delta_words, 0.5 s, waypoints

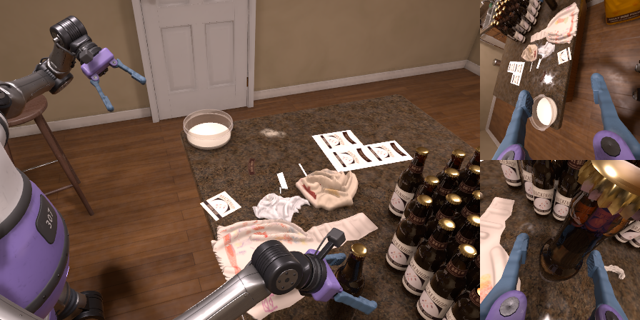R 225 650 427, 79 57 24, 29 0 -96, 100. L -310 476 894, 66 67 -32, -69 38 -62, 100. Camera 770, 0 62 78, 100 0 0

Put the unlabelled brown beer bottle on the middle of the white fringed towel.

R right 0 tipaway 0 close 40 L right 0
